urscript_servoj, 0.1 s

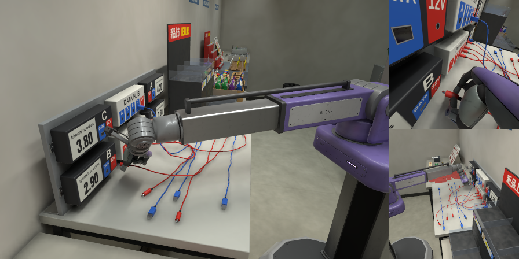R joints -5 87 266 -41 -84 129, 851 -69 895, 42 -11 -90, -36 -93 -5, 0, tips 18 36 104, 19 59 104, 7 33 75, -8 30 68, -17 31 60. Torso joints 618. Base. Camera 790 711 1354, -19 -90 -39, -98 20 2
servoj([-0.0821, 1.5135, 0.266, -0.7218, -1.4580, 2.2476])
rq_move(255)
set_thumb([0.018, 0.036, 0.104])
set_index([0.019, 0.059, 0.104])
set_middle([0.007, 0.033, 0.075])
set_ring([-0.008, 0.030, 0.068])
set_little([-0.017, 0.031, 0.060])
set_torso([0.618])
set_base([0.000, 0.000, 0.0000])

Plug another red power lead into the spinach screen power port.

servoj([-0.0800, 1.5078, 0.272, -0.7254, -1.4699, 2.2685])
set_thumb([0.018, 0.038, 0.103])
set_index([0.020, 0.056, 0.102])
set_middle([0.007, 0.034, 0.076])
set_ring([-0.008, 0.030, 0.067])
set_little([-0.016, 0.031, 0.062])
